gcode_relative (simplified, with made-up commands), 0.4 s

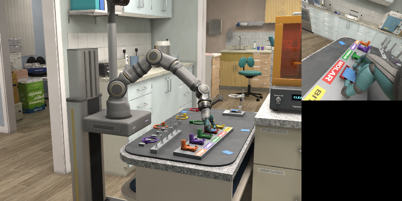R 607 -68 34, 45 -5 -89, -10 -99 0, 26, tips 13 12 91, 13 66 91, 5 36 63. Base. Camera 970 -1558 481, -41 89 -19, 91 41 -1

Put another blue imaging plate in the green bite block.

G91 G1 X-0.1 Y0.6 Z16.6 A0.0 B0.0 C0.0 S26.0
